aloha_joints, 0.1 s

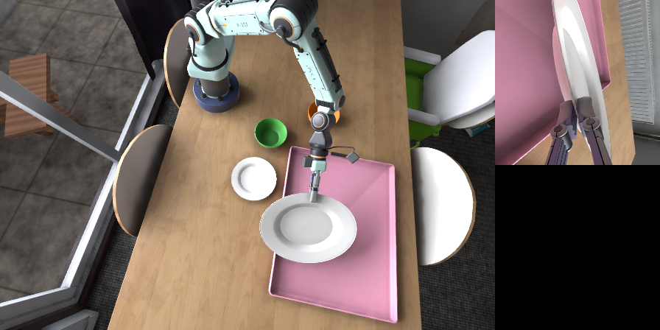R joints 29 54 11 98 54 -10 -43, 373 -352 875, 11 -83 -55, 7 -54 84, 3. Camera 217 -499 1466, -6 32 -95, 98 20 0
[0.514, 0.942, 0.193, 1.718, 0.941, -0.177, -0.750, 0.03]

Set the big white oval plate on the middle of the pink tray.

[0.436, 1.032, 0.189, 1.514, 0.917, -0.127, -0.859, 0.00]
